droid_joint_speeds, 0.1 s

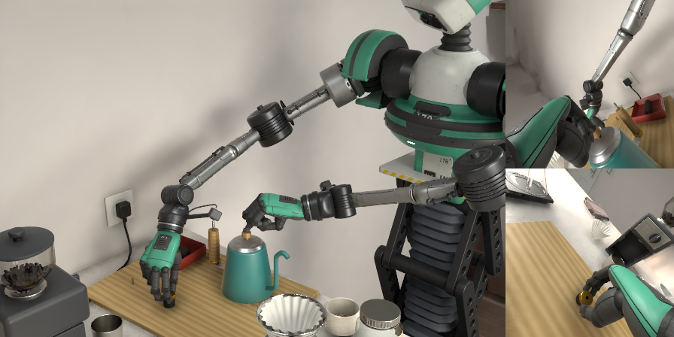R joints 52 38 -60 49 84 -41 -31, 613 -306 43, 0 1 -100, 89 46 1, 21, tips 15 28 124, 24 65 125, 6 64 125, -10 40 61, -21 40 55. L joints 75 9 -112 94 -24 -42 109, 440 -219 172, 44 -48 -76, -51 56 -65, 0, tips 21 -44 80, 17 -51 125, 6 -44 75, -10 -40 66, -22 -39 60. Torso joints 459. Base. Camera 1292 697 811, -64 -68 -37, -72 69 -1

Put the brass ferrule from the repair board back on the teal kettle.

[0.02, 0.07, 0.01, 0.12, -0.01, -0.07, 0.03, 0.94, 0.000, 0.000, 0.000, 0.000, 0.000, 0.000, 0.000, 0.000, 0.000, 0.000, 0.005, -0.016, 0.000, 0.000, 0.000, 0.00, 0.00, 0.00, 0.00, 0.00, 0.00, 0.00, 1.00, 0.000, 0.000, 0.000, 0.000, 0.000, 0.000, 0.000, 0.000, 0.000, 0.000, 0.000, 0.000, 0.000, 0.000, 0.000, 0.000, 0.000, 0.000, 0.00]
